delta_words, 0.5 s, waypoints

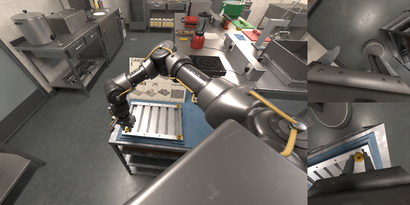R -150 611 348, 0 100 1, -96 0 27, 27. L -600 376 -51, 0 100 0, 82 0 57, 110. Base. Head -35 48. Camera 700, 0 74 67, 100 0 0

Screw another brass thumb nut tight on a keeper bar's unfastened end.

R left 16 down 9 away 1 ccw 2 close 27 L right 1 up 1 tipaway 0 B500500500
